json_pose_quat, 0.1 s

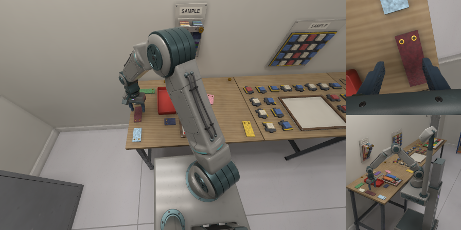R 467 313 77, -11 2 -99, 20 98 0, 59. Base. Head -5 56. Camera -5 144 695, 56 -5 -83, -9 -100 0
{"arm": {"position": [0.467, 0.313, 0.077], "rotation": [0.054, -0.099, -0.994, -0.004], "gripper": 0.059}, "base": [0.000, 0.000, 0.000], "head": [-0.086, 0.978]}

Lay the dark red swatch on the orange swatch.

{"arm": {"position": [0.475, 0.332, 0.066], "rotation": [0.054, -0.012, -0.998, 0.001]}}
